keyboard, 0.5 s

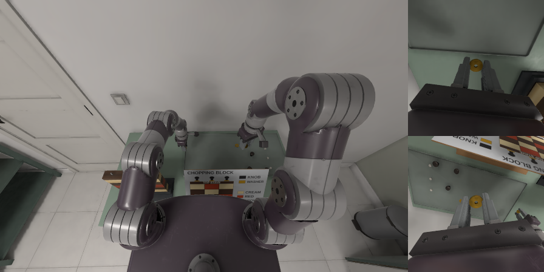R 193 581 365, 1 100 -2, -90 0 -44, 27. L -131 845 511, 1 100 -4, -9 -4 -100, 26. Base. Head 0 54. Camera 947, 0 81 58, 100 0 0

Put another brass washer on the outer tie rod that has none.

R> a146 f17 s26 k2 l2 x27 L> a66 r95 s93 k6 e25 l6 x26
